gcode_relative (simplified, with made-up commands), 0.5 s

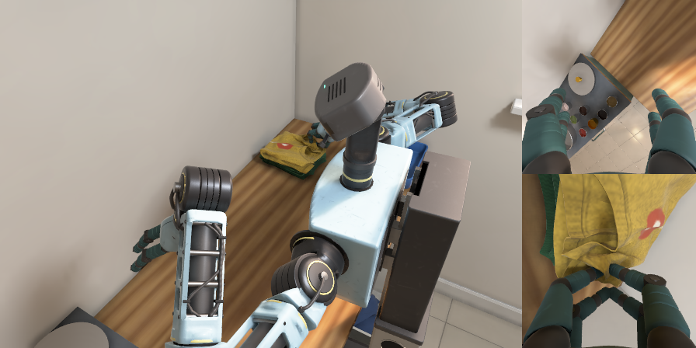R 355 -597 86, 63 -27 -72, 77 15 62, 0, tips 18 -10 127, 19 6 127, -19 5 126, -19 -4 126. L 297 311 401, 42 3 -91, -74 -56 -37, 112, tips 19 66 131, 19 -66 131, -19 -66 131, -19 67 131. Base. Camera -82 653 987, 37 -68 -63, -89 -45 -4

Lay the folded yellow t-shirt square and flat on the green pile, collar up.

T1 G91 G1 X-3.6 Y-5.9 Z12.6
